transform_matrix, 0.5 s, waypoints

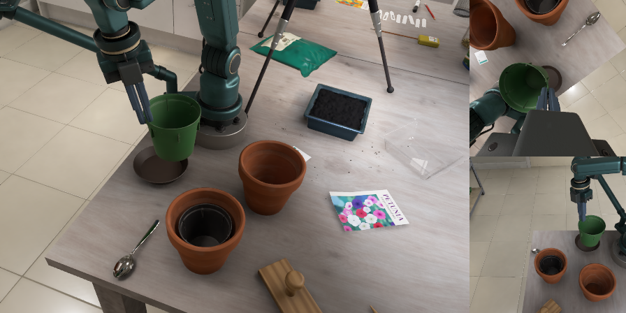R 152 -164 174, -4 17 -98, 22 -96 -17, 2. Camera 719 -128 613, -70 18 -69, 17 98 8
matrix: 0.975 0.220 -0.037 0.152 0.223 -0.960 0.169 -0.164 0.002 -0.173 -0.985 0.174; gripper: 0.002

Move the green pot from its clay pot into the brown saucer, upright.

matrix: 0.966 0.255 -0.051 0.138 0.260 -0.952 0.160 -0.192 -0.007 -0.168 -0.986 0.106; gripper: 0.000
